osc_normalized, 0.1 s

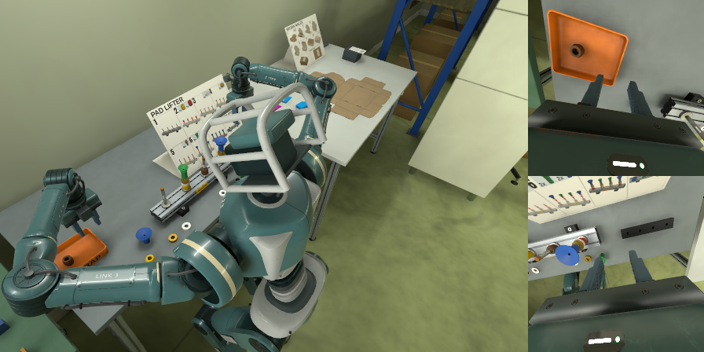R 407 -369 1041, 0 0 -100, 0 -100 0, 46. L 492 270 930, 1 0 -100, 2 -100 0, 44. Base. Camera -217 431 1734, 37 -60 -71, -81 -58 7

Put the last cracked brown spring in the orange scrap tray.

[0.000, 0.000, 0.000, 0.000, 0.000, 0.000, 0.17, -0.026, -0.134, 0.055, 0.000, 0.000, 0.000, 0.20, 0.000, 0.000, 0.000]
